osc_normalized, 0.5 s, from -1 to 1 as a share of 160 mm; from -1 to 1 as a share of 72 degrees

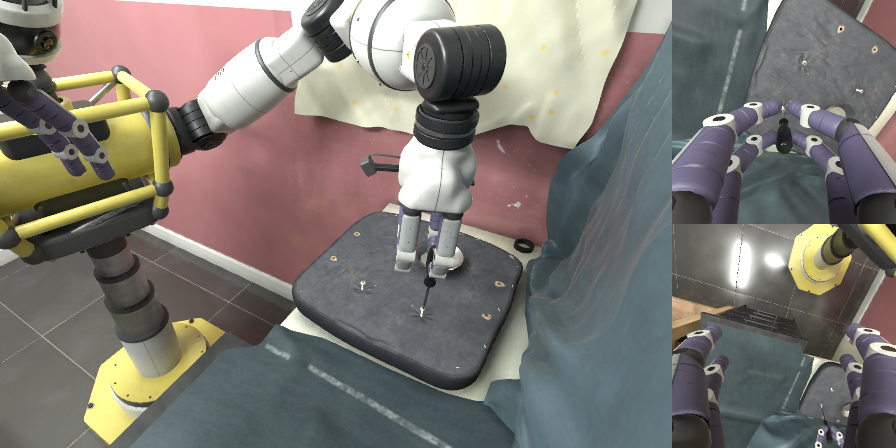R 479 -83 398, 0 0 -100, -58 81 0, 202, tips 29 -117 235, 29 116 235, -29 116 235, -29 -116 235. L 811 419 237, -7 6 -100, -64 76 9, 11, tips 29 19 235, 29 -18 235, -29 -22 235, -29 24 235. Camera 1106 -32 672, -62 53 -58, 65 76 0

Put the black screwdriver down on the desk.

[0.000, 0.000, 0.000, 0.000, 0.000, 0.000, -1.00, 0.000, 0.000, 0.000, 0.000, 0.000, 0.000, 0.000, 0.000, 0.000, 0.000, 0.000, 0.000, -0.053, 0.027, 0.123, -0.012, 0.000, -0.187, 0.88, 0.000, 0.000, 0.000, 0.000, 0.000, 0.000, 0.000, 0.000, 0.000, 0.000, 0.000, 0.000]
